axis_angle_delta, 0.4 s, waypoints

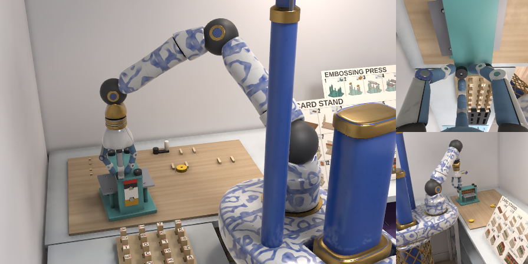R 433 336 164, 1 0 -100, -73 -68 0, 29, tips 0 -23 146, 19 11 146, -20 11 146. Base. Camera -883 790 935, 80 -43 -43, -48 -88 -1

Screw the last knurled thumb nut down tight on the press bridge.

position: 0.0 0.0 0.0; rotation: -0.01 0.00 -1.00 2.8; gripper: 2.0; thumb: 0.0 0.4 0.0; index: -0.4 -0.3 0.0; middle: 0.4 -0.2 0.0
base: 0.0 0.0 0.0
